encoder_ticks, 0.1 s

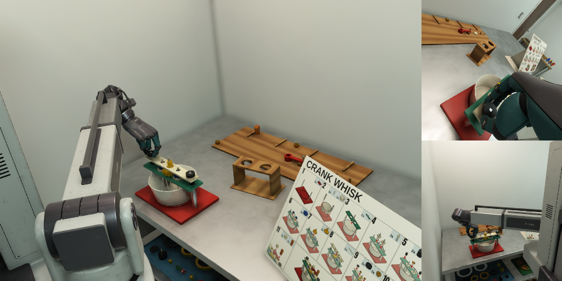R joints -66 91 177 -32 -111 119, 384 516 1010, 1 0 -100, 51 -86 1, 21, tips 15 29 122, 24 63 123, 6 66 123, -8 28 65, -17 31 56. Torso joints 696. Base. Camera -40 -710 1701, 42 78 -47, 84 -52 -11
1293,3085,177,1681,781,3405,21,15,29,122,24,63,123,6,66,123,-8,28,65,-17,31,56,696,0,0,2048

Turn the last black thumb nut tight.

1286,3089,155,1656,845,3300,22,15,28,122,24,64,123,6,67,123,-8,27,65,-16,31,57,696,0,0,2048
